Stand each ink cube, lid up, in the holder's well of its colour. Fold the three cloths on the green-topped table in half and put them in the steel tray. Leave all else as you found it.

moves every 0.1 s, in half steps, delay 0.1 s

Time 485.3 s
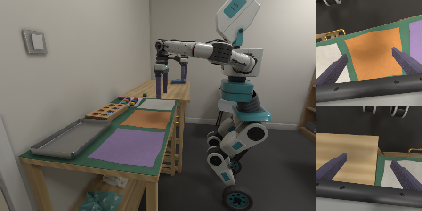C518 R553549579500600500470500404128e600491637 L503554466500600500470500404128e562498420

hold
L504500505
L511498510
L524496520
L538492532
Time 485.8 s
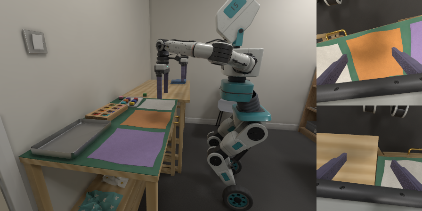C518 R553549579500600500470500404128e600491637 L505554468500600500470500404128e562498420

L549490542
L557490552
L563490556
L564490557
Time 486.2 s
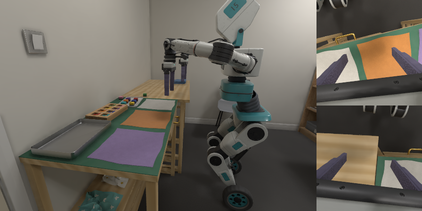C518 R553549579500600500470500404128e600491637 L516552478500600500470499404128e562497419

L564490557e494484511
L566488557e493480514
L566488557e490482517
L564490557e486482523
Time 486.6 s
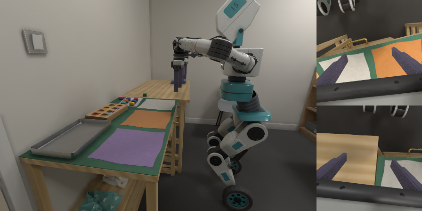C518 R553549579500600500470500404128e600491637 L531550490499600500470499404128e561494422

L563490556
L563488556
L560490553
L552492545
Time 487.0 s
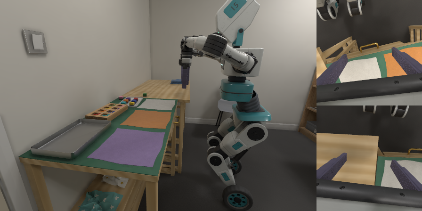C518 R553549579500600500470500404128e600491637 L545547502499600500470499404128e558490428

L538494534
L526496524
L514498512
hold
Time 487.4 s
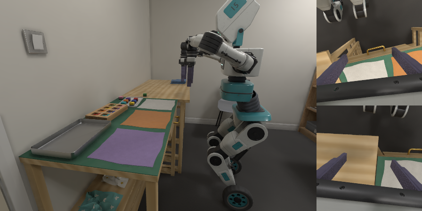C518 R553549579500600500470500404128e600491637 L552546509500600500470500404128e555487434

L500500500
hold
hold
L500500500 B500500502
B500500508
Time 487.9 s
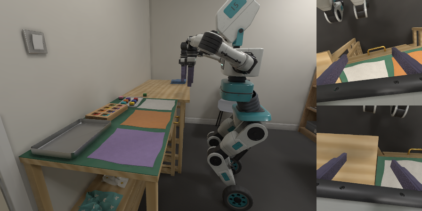C518 R553549579500600500470500404128e600491637 L552546509500600500470500404128e555487434

B500500516
B500500524
R499500498 B500500531
B500500539
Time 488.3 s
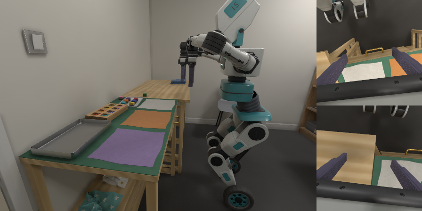C518 R550549574500600500476500403128e592491633 L553546503500600500476500403128e562487428

L501500497 B500500546
B500500552
B500500558
B500500564
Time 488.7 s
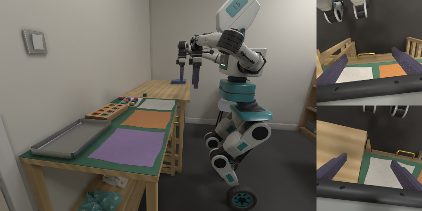C518 R545549561500600500488500401128e580491626 L557546492500600500488500401128e573487419

R499500498 B500500569
B500500573
B500500576
B500500578
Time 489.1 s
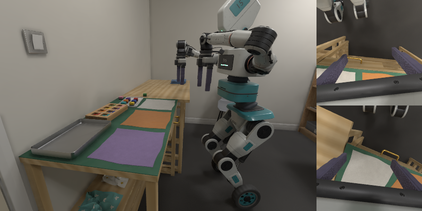C518 R539549538500600500509500400128e561491610 L566546473500600500509500400128e596487405

B500500581
B500500582
B500500583
B500500583
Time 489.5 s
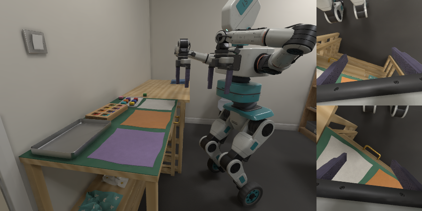C518 R539549512500600500533500405128e543491586 L581546455500600500533500405128e627487396

B500500582
B500500579
B500500577
B500500574
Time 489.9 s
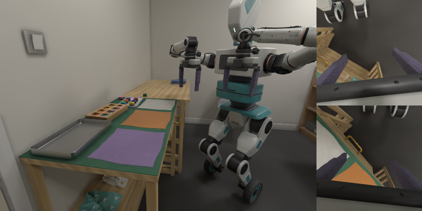C518 R546549485500600500555500416128e531491558 L600546440500600500555500416128e660487395

B500500570
B500500565
B500500559
B500500553
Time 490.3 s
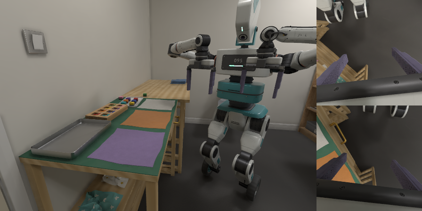C518 R557549464500600500572500430128e527491532 L619546431500600500572500430128e687487400

B500500547
B500500541
B500500534
R499500503 B500500526
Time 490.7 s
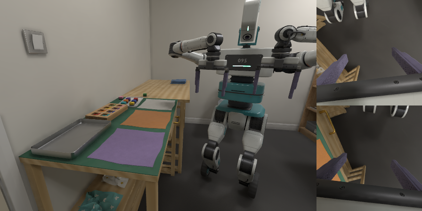C518 R568549450500600500582500442128e527491511 L635546428500600500582500442128e708487408

L498500501 B500500518
B500500511
B501500504
B508500500
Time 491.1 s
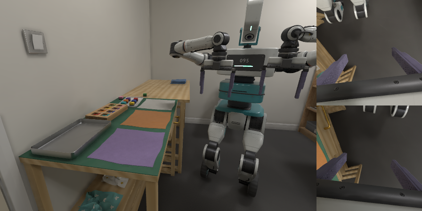C518 R571549446500600500584500446128e528491507 L639546427500600500584500446128e712487411

B518500499
B529500500
B538500500
B546500500
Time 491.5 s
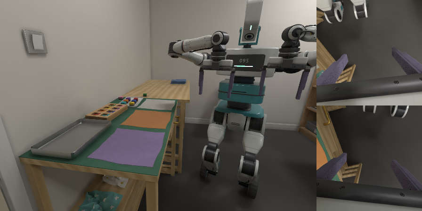C518 R568549441500600500584500446128e524491501 L635546422500600500584500446128e708487405

B554500500
B560500500
B564500500
B566500500
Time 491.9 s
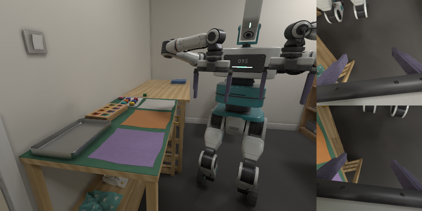C518 R556549421500600500584500446128e512491482 L623546402500600500584500446128e696487385

B567500500
B567500500
B564500500
B560500500
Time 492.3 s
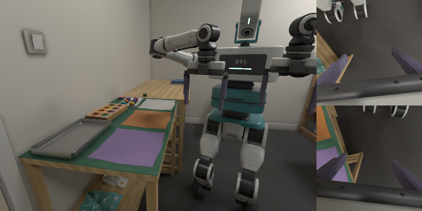C518 R540549397500600500584500446128e496491457 L607546378500600500584500446128e680487361

B555500500
B548500500
B540500500
B531500500
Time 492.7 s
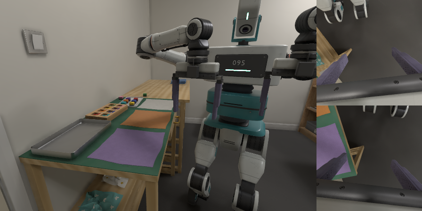C518 R525549374500600500584500446128e481491433 L593546355500600500584500446128e665487337

B521500500
B510500500
L501498502 B503500497
B503500489
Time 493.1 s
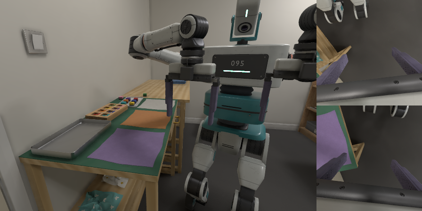C518 R521549367500600500584500446128e478491428 L589546348500600500584500446128e662487332

B508500478
R496502500 B513500466
L497502499 B516499456
L498500501 B519499447
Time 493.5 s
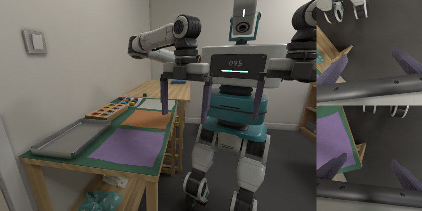C518 R513549371500600500580500440128e474491436 L579546346500600500580500440128e647487322

L498500501 B522499439
L497500499 B525499433
R498500501 B527498428
B528498424
